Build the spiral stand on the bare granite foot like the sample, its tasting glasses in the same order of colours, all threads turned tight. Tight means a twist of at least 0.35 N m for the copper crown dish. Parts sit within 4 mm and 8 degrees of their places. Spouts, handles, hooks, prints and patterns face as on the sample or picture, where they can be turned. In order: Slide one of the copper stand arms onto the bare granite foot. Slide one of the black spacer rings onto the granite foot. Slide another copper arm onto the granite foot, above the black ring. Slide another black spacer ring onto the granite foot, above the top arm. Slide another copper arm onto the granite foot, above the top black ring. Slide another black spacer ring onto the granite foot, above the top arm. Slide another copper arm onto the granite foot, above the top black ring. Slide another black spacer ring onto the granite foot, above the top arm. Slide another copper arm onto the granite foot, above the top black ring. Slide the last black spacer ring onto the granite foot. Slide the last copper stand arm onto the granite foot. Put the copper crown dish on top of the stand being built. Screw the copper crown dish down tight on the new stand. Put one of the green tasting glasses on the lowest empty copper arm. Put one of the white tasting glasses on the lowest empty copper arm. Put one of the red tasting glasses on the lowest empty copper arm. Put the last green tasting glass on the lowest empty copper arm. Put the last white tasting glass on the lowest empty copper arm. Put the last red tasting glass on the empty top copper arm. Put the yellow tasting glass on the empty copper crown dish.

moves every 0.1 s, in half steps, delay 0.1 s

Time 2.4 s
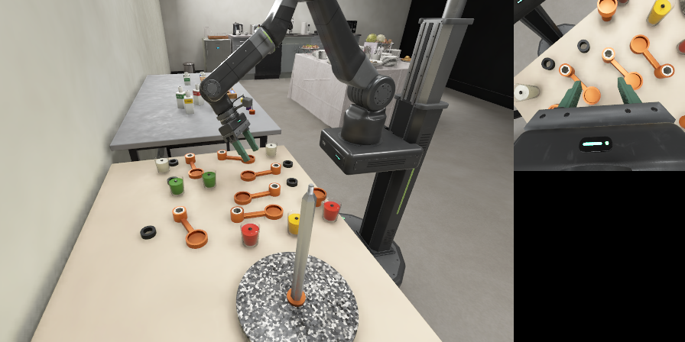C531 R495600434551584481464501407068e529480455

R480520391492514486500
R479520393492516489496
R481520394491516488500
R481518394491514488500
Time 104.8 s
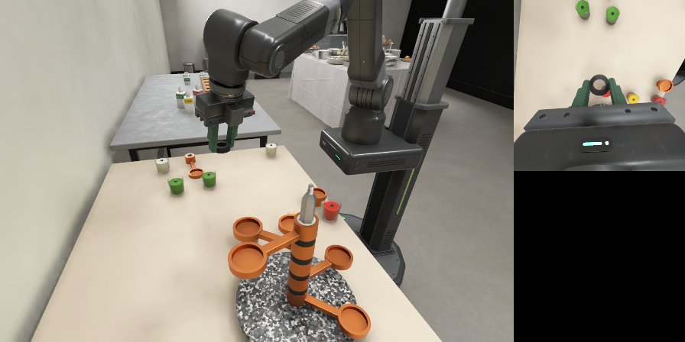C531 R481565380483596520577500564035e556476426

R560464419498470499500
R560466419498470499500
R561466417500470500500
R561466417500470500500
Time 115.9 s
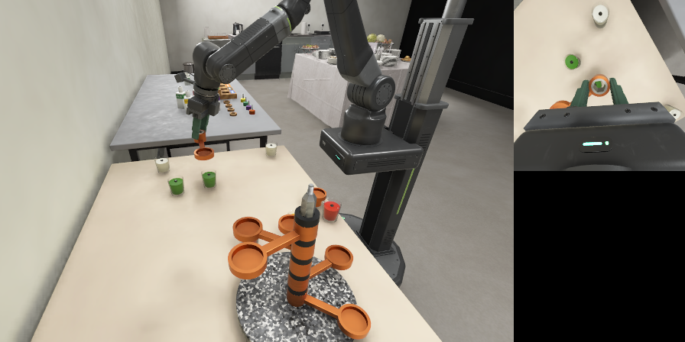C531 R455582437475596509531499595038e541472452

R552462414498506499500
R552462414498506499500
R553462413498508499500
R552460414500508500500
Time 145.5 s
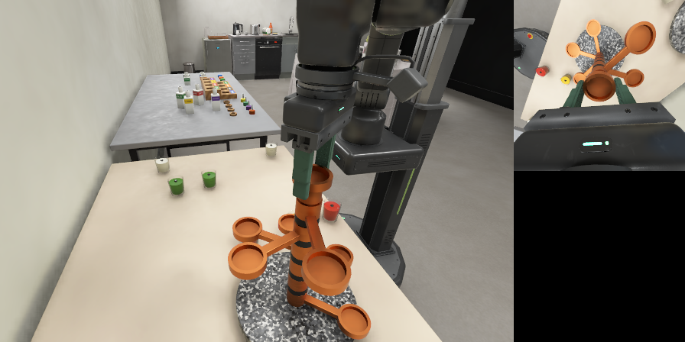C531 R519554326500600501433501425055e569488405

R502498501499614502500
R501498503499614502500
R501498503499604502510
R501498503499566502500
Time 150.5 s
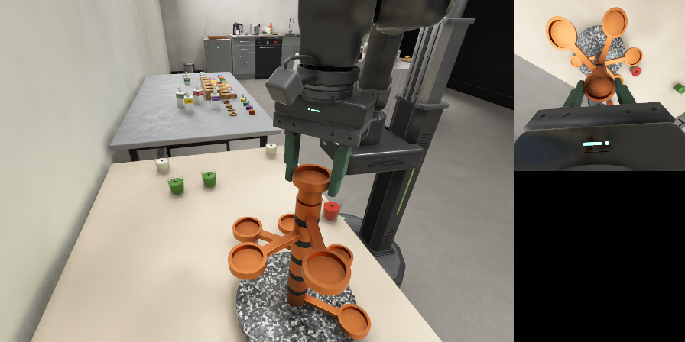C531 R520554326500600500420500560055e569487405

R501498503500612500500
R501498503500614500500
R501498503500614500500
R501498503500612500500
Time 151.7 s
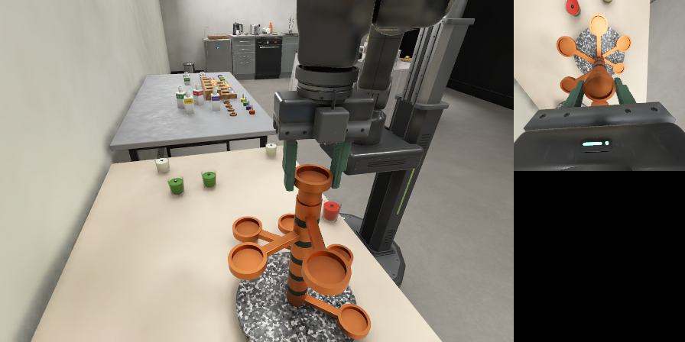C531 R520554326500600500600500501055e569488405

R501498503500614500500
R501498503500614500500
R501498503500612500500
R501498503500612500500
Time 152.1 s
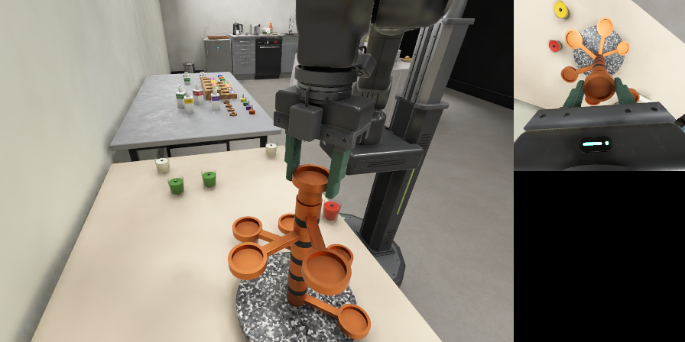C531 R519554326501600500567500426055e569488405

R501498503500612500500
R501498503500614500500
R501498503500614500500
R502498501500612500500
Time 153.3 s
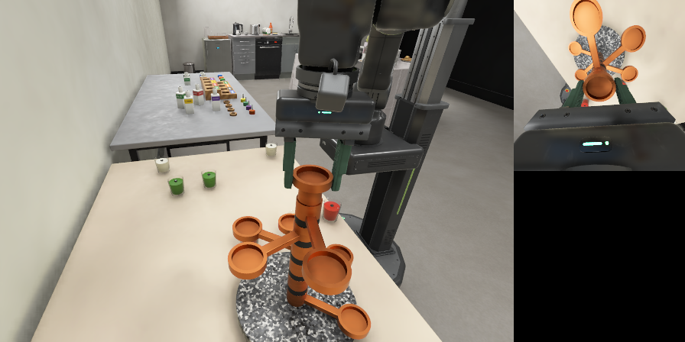C531 R520554326500600500401500514055e569487405

R502498501500504500500
hold
hold
R501498503500492500500
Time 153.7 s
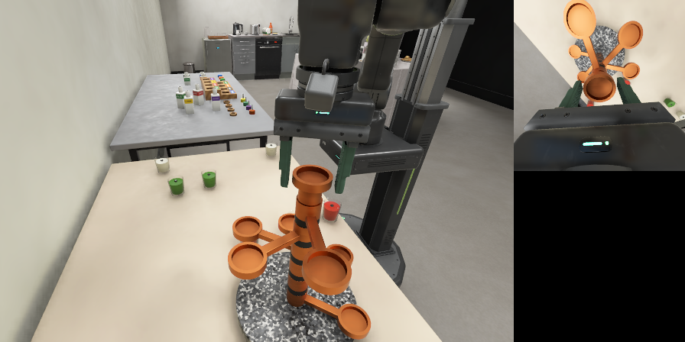C531 R520554326500600500402500519065e569488405

R501498503500452500500
R503498504500412500500
R503498504500392500500
R501498503500388500500
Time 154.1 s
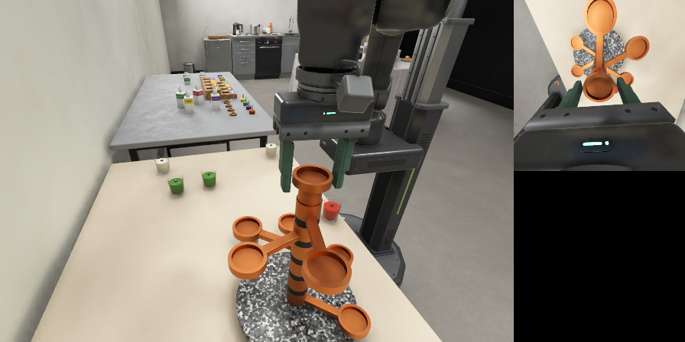C531 R520554326500600500403500476065e569488405

R501498503500388500500
R501498503500388500500
R503496504500386500500
R503498504500386500500
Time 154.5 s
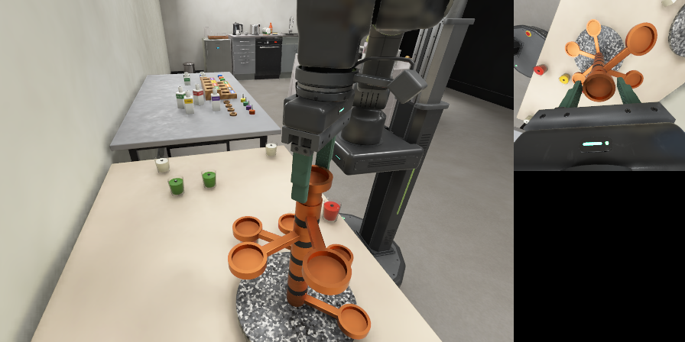C531 R519554326500600500453500412065e569488405

R502498501500388500500
R502498501500388500500
R501498503500388500500
R503498504500388500500
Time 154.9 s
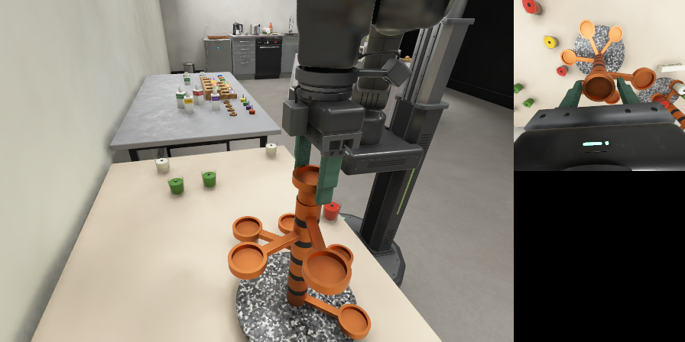C531 R519554326500600500535500406065e569488405

R503498504500388500500
R501498503500388500500
R501498503500388500500
R501498503500388500500
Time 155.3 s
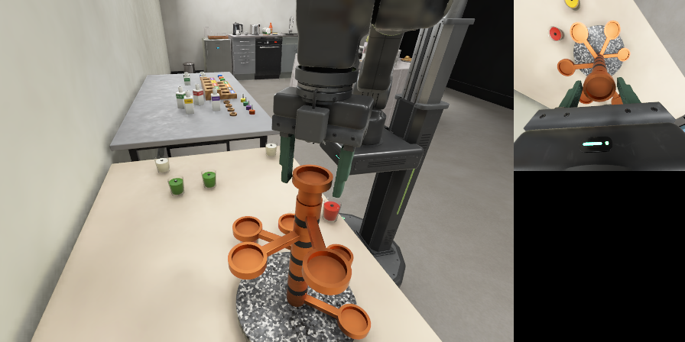C531 R519554326500600500593500462065e569488405

R503498504500388500500
R501498503499388502500
R502498501499386502500
R504496502500386500500
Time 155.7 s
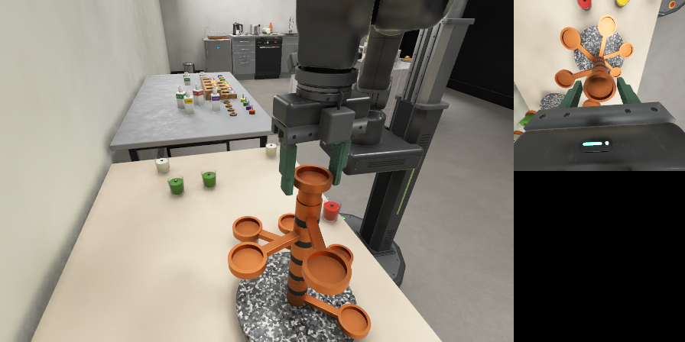C531 R519554326500600500590500543065e569488405

R503498504500388500500
R501498503500388500500
R501498503500388500500
R502498501500388500500
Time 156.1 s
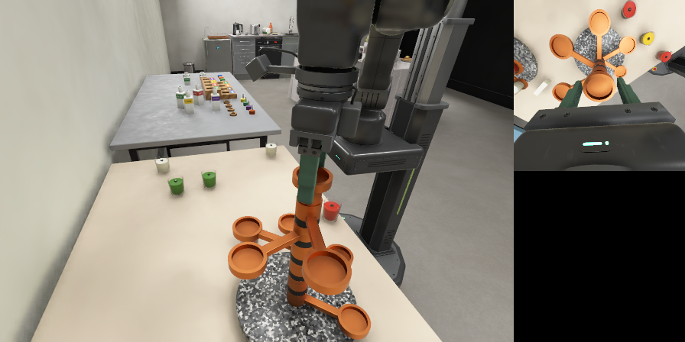C531 R519554326500600500528500596065e569488405

R501498503500388500500
R501498503499396502500
R501498503499434502500
R504496502500476500500
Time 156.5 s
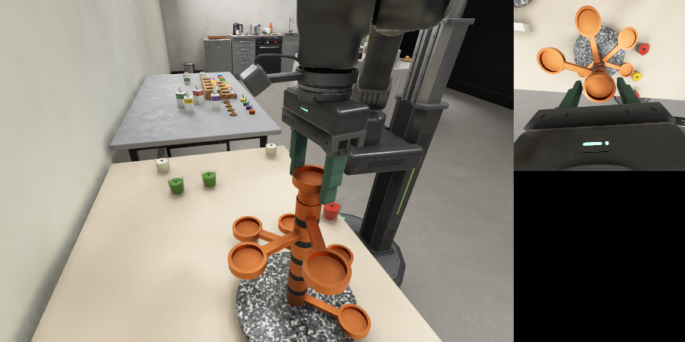C531 R519554326500600500453500588065e569488405

hold
R501498503500500500476
hold
hold
hold
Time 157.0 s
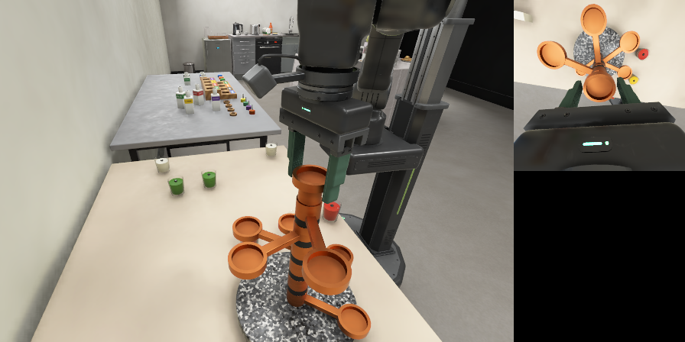C531 R519554326500600500449500586065e569488405

hold
hold
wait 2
R503500504498544499500
R503500504498586499500
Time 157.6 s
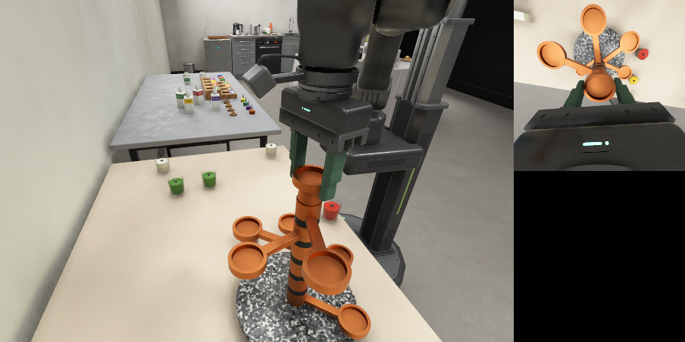C531 R519554326500600500452500588055e569488405

R504500502500604500500
R504502502500606500500
R504502502500606500500
R502502501499604502500
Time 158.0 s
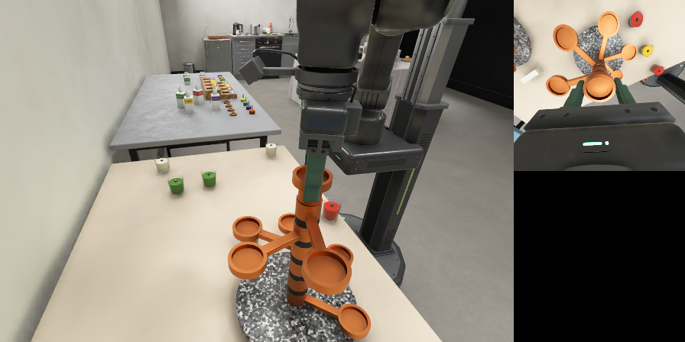C531 R519554326500600500526500597055e569488405

R502504501499604502500
R502504501499606502500
R502504501499606502500
R502506501499598502500
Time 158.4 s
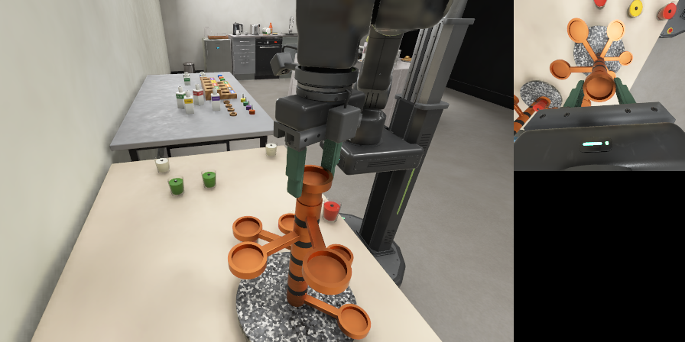C531 R519554326500600500586499550055e569488405

R502506501499562502500
hold
hold
hold
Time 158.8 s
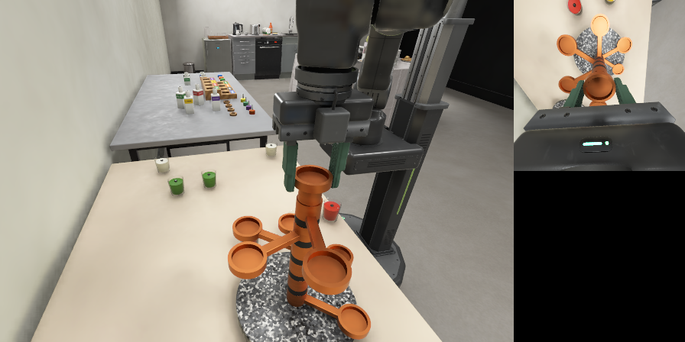C531 R519554327500600500599499515055e569488405

R502508501499510502500
R502510501499518502500
R502510501499512502500
hold
hold
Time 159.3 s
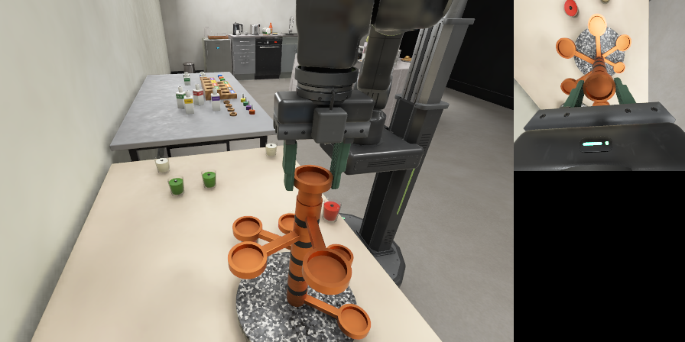C531 R520554327500600500600499507055e569488405

R502510501500510500500
R502510501500518500500
R502510501499512502500
hold
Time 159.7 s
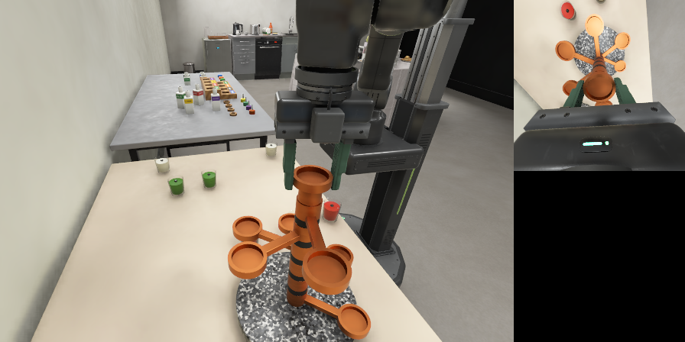C531 R520554327501600500600499499055e569488405

hold
R502512501500510500500
R502514501500518500500
R502516501500512500500
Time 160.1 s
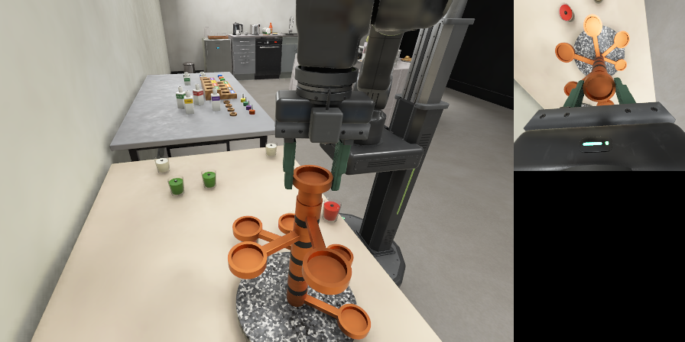C531 R520554327501600500600499493055e569488405

hold
hold
R502516501500510500500
R502516501502518501500
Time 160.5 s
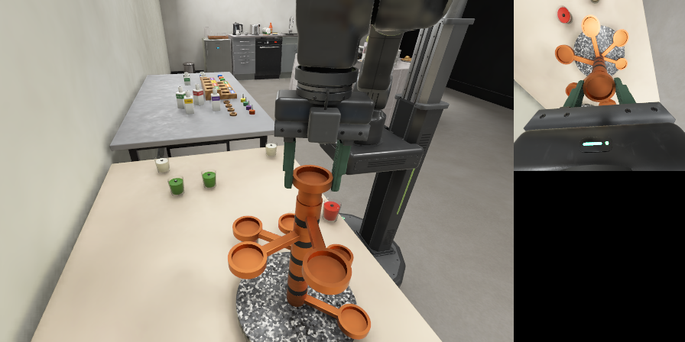C531 R520554327500600500599499488055e568488405

R502516501502512501500
hold
hold
R502516501502510501500
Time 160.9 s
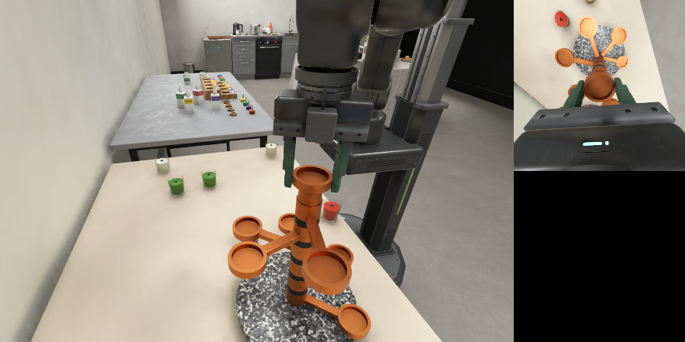C531 R520554326500600500598500481055e568488405

R502516501500518500500
R502516501500512500500
hold
hold
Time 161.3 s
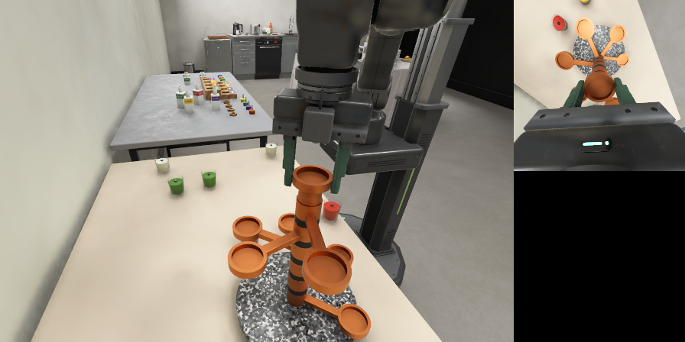C531 R520554326500600500596500472055e569488405

R502516501502510501500
R502516501502518501500
R502516501502512501500
hold
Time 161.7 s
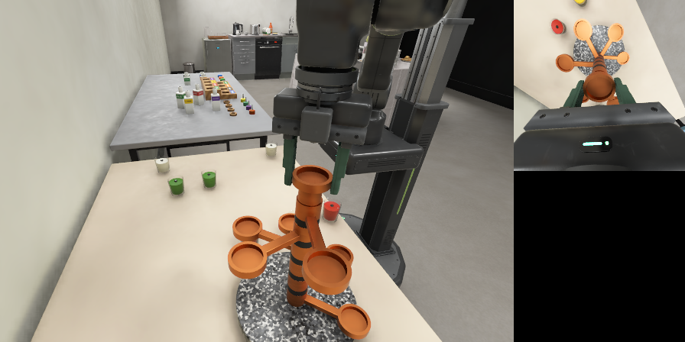C531 R520554326500600500593500465055e569488405

hold
R502516501502510501500
R502516501502518501500
R502516501502512501500
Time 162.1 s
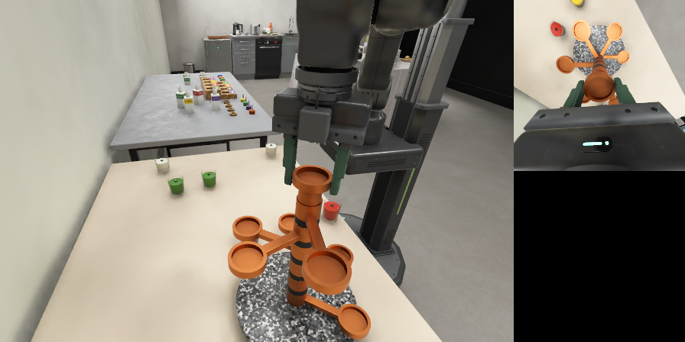C531 R520554326500600500591500459055e569488405

hold
hold
R502516501502510501500
R502516501502518501500
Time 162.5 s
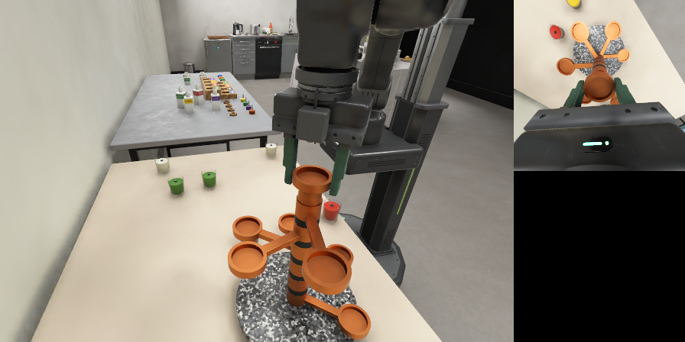C531 R520554326500600500589500455055e569488405

R502516501502512501500
hold
hold
R500516500502510501500
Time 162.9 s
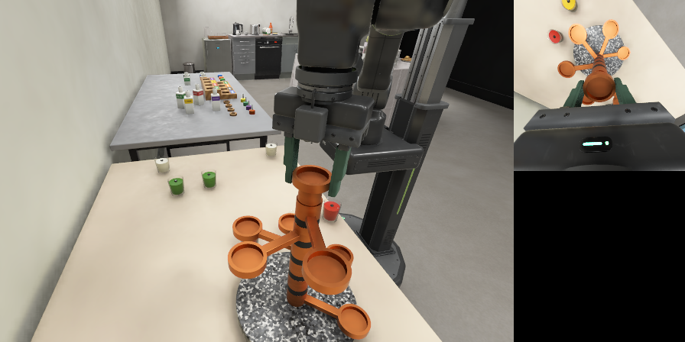C531 R520554326500600500586500448055e569488405

R500516500502518501500
R500516500502512501500
hold
hold
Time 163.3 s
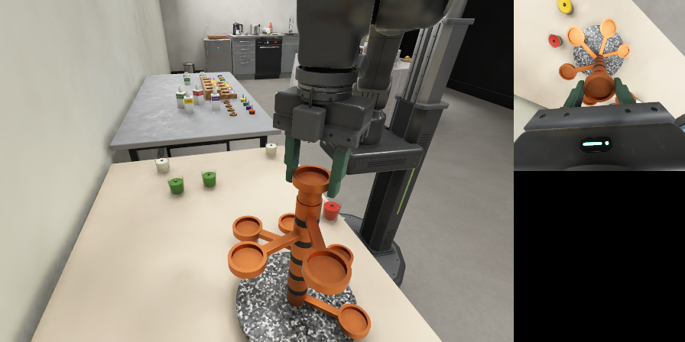C531 R520554326500600500581500441055e569488405

R502516501502510501500
R502516501502518501500
R502516501502512501500
hold
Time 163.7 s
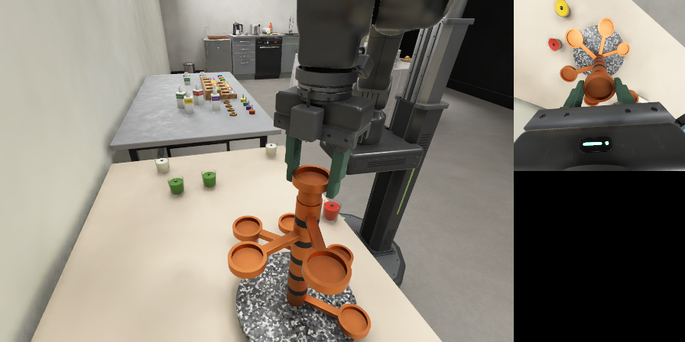C531 R520554326500600500576500435055e569488405

hold
R499516502502510501500
R499516502502518501500
R500516500502512501500
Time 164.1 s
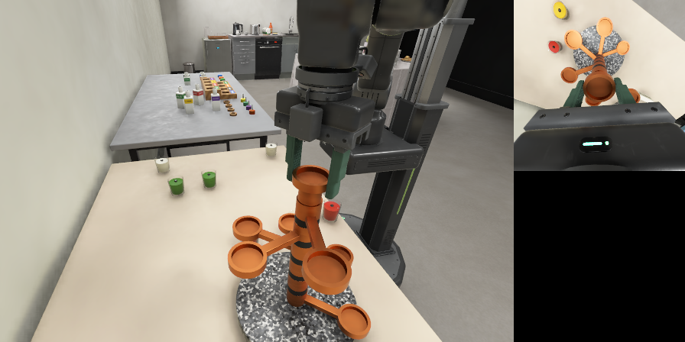C531 R520554326500600500572500431055e569488405

hold
hold
R502516501502510501500
R500516500502518501500
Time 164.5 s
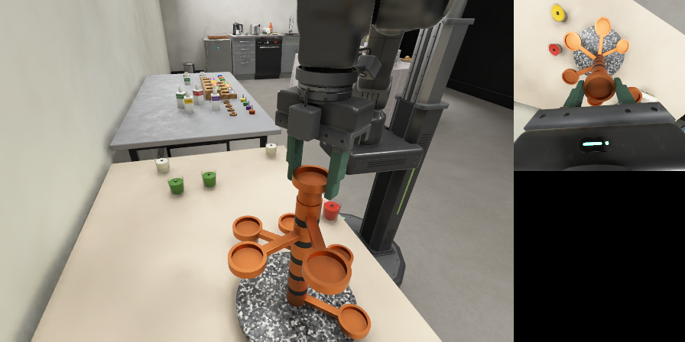C531 R520554326500600500569500427055e569488405

R499516502502512501500
hold
hold
R501516503502510501500
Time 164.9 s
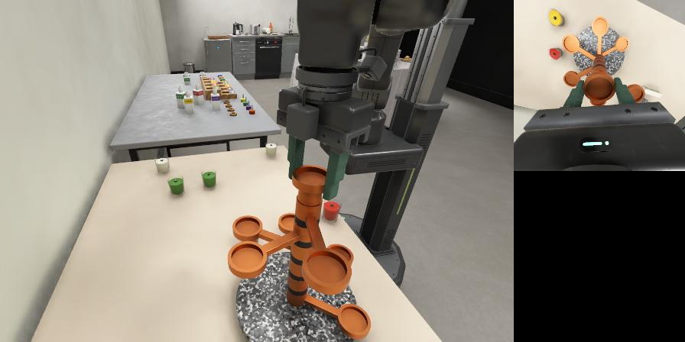C531 R520554326500600500563500422055e569488405

R502516501502518501500
R502516501502512501500
hold
hold
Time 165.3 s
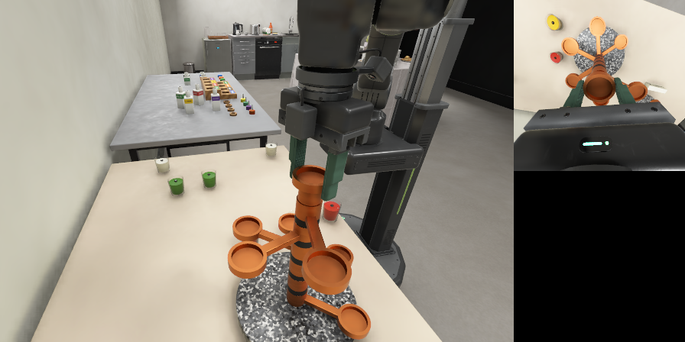C531 R520554326500600500556500417055e569488405

R499516502502510501500
R499516502502518501500
R499516502500512500500
R499516502500504500500
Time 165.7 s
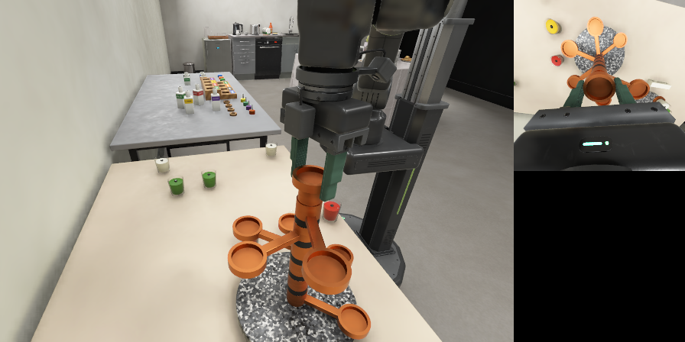C531 R520554326500600500549500413055e569488405

hold
hold
R502516501500540500500
R502514501500580500500
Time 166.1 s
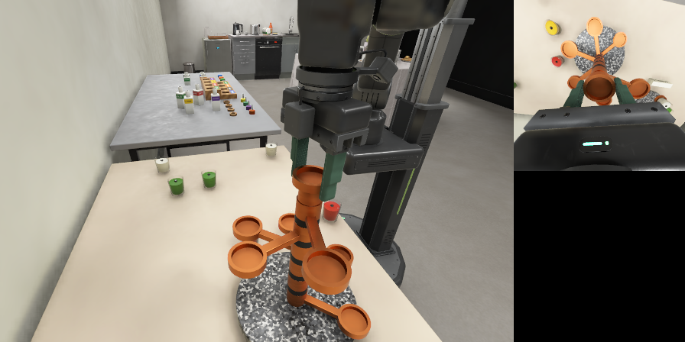C531 R520554326500600500545500411055e569488405

R501514503501594498500
R499514502501596498500
R501514503501598498500
R501514503501590498500
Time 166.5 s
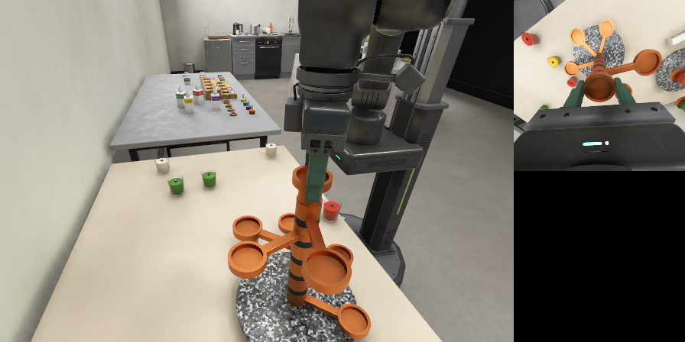C531 R520554326500600500477500403055e569488405

R501514503501556498500
R501514503501522498500
hold
hold
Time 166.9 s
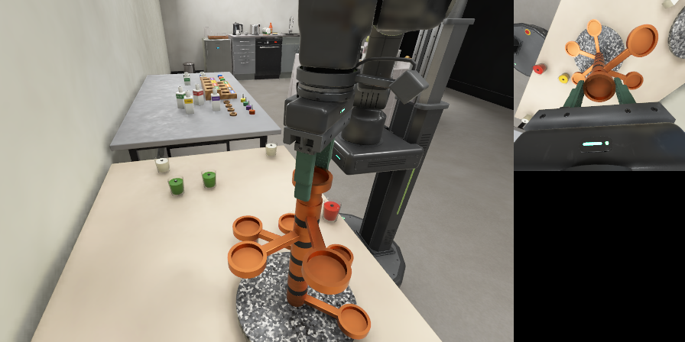C531 R520554326500600500445500416055e569488405

R501514503500540500500
R501514503500580500500
R501514503500596500500
R501514503500596500500
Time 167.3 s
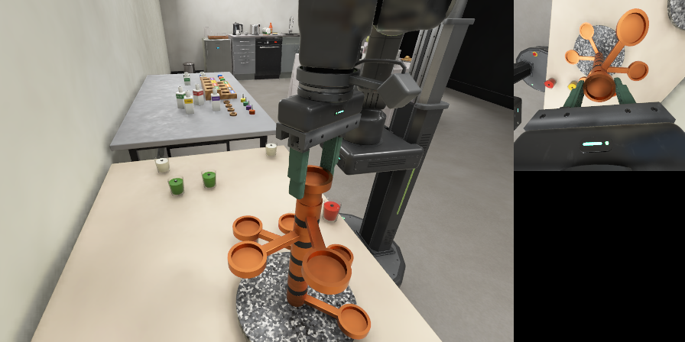C531 R520554326500600500418500442055e569488405

R501514503500598500500
R501514503500592500500
R501514503500558500500
R501514503500524500500
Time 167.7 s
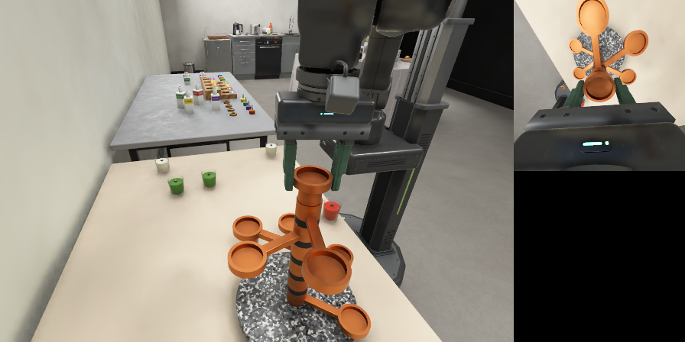C531 R519554326500600500400500504055e569488404

hold
hold
R501514503500504500510
hold
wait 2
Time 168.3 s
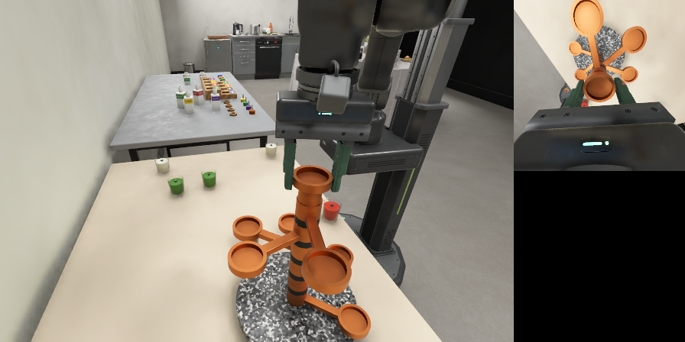C531 R519554326500600500400500507055e569488404

hold
hold
R503496504498494499500
R503498504498462499500
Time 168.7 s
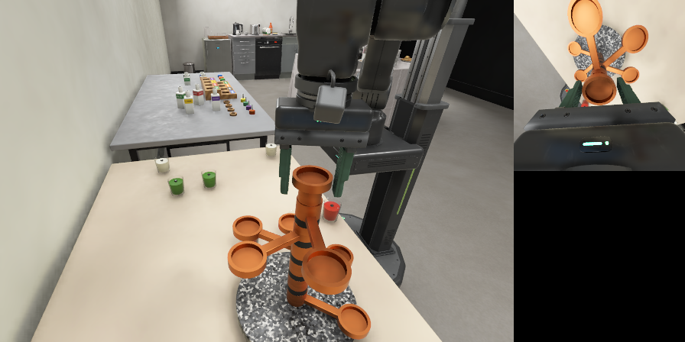C531 R519556326500600500400500509065e569488404

R501498503500428500500
R501498503500410500500
R502500501500406500500
R501498503500406500500
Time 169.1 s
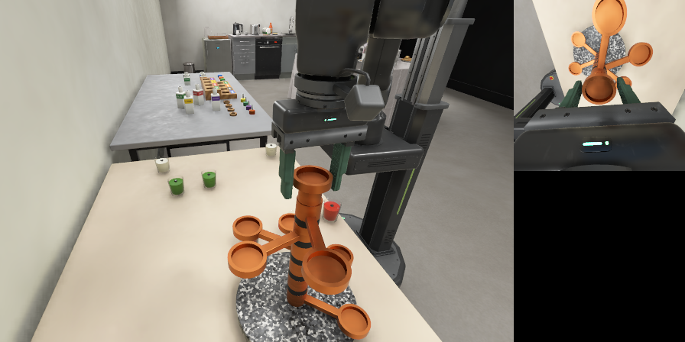C531 R519556326500600500407500464065e569488405

R503498504500406500500
R503498504500406500500
R502498501500406500500
R502498501500406500500
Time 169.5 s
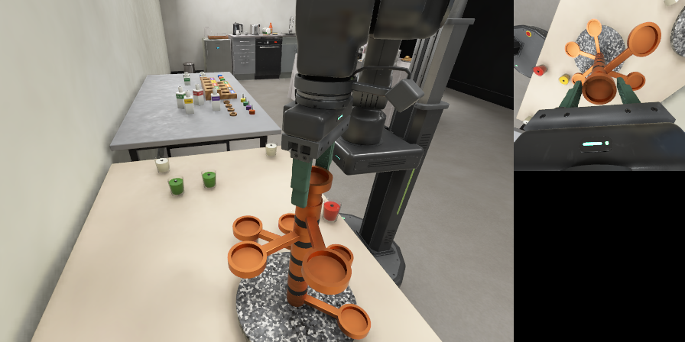C531 R520556326500600500452500413065e569488405

R501498503500408500500
R503498504498408499500
R501498503500412500500
R501498503500444500500
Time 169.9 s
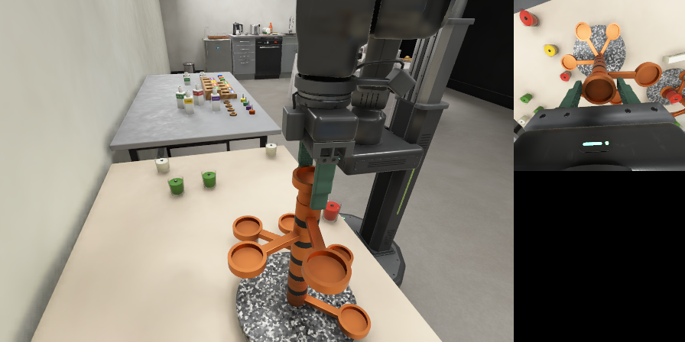C531 R520556326500600500519500402065e569488405

hold
hold
R501498503499500502476
hold
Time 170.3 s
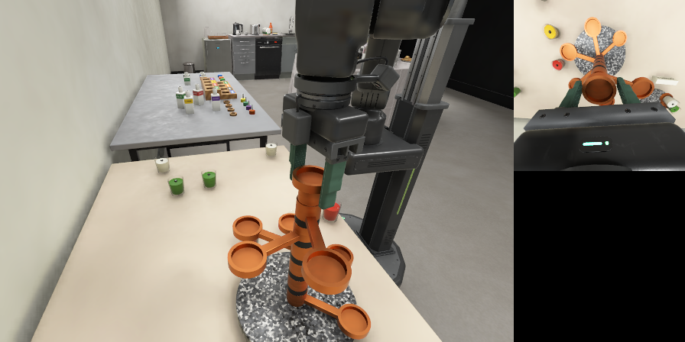C531 R519556326500600500542500409065e568488404

R504498502500500500500
hold
hold
hold
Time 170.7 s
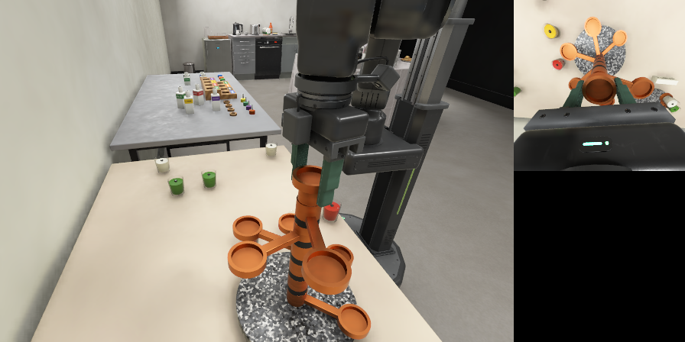C531 R519556326500600500542500409055e569488405

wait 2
R501506503500516500500
R501512503500532500500
R501514503500544500500
R501514503500544500500
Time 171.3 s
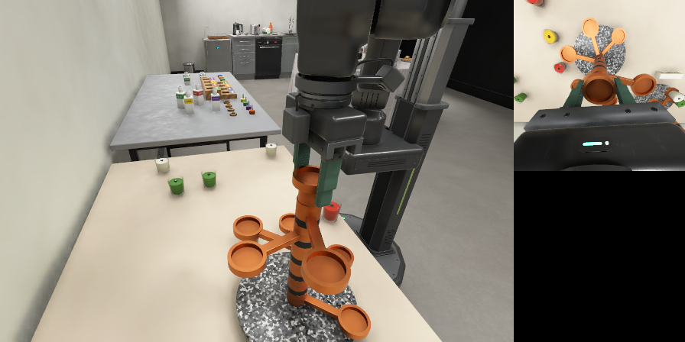C531 R519556326500600500531500405055e569488404

R501514503500532500500
hold
hold
R501506503500506500510
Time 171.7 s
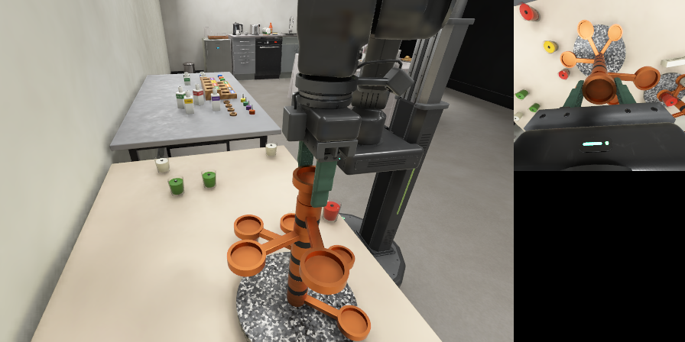C531 R520556326500600500516500401055e569488404

R501500503500506500509
R501498503
hold
hold
hold
